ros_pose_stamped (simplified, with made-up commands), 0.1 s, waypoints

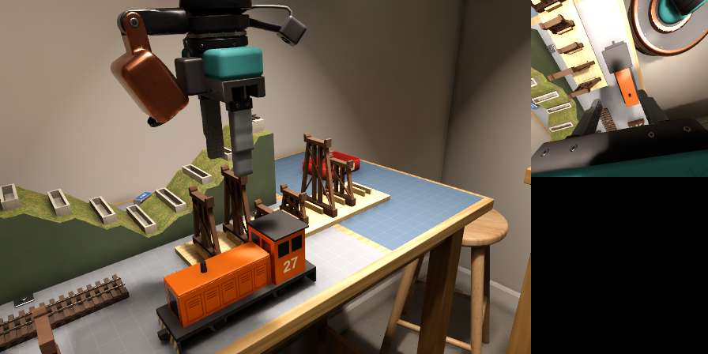R 463 190 205, 1 -1 -100, -99 14 -1, 64. Camera 105 412 341, 74 -57 -37, -62 -78 -5
pose: {position: {x: 0.4632, y: 0.1902, z: 0.2055}, orientation: {x: -0.654, y: 0.756, z: -0.005, w: 0.001}}
gripper: {position: 0.0640}

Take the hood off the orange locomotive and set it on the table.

pose: {position: {x: 0.4480, y: 0.2300, z: 0.1458}, orientation: {x: -0.689, y: 0.725, z: 0.001, w: 0.000}}
gripper: {position: 0.0645}
